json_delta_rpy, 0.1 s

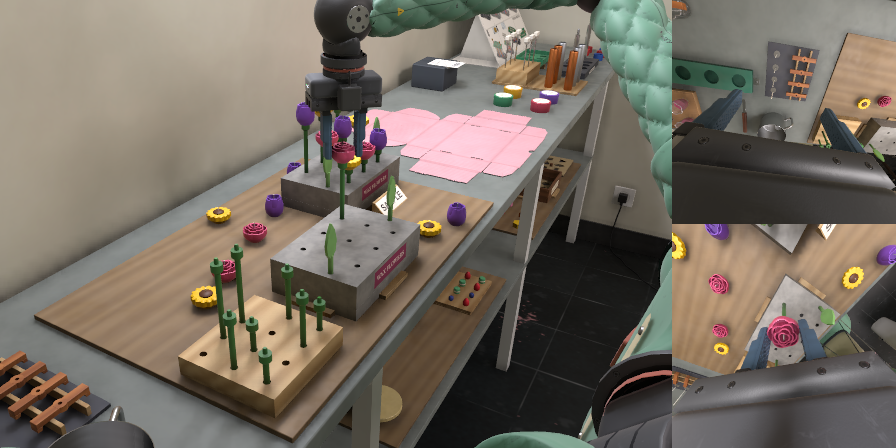R 641 -162 194, 0 1 -100, -65 -76 0, 40. L 767 418 280, 0 0 -100, 0 -100 0, 110. Camera 102 621 565, 51 -72 -47, -82 -58 0

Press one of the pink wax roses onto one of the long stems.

{"right": {"position": {"x": 0.2, "y": 0.2, "z": -0.7}, "grip": 0.35}}
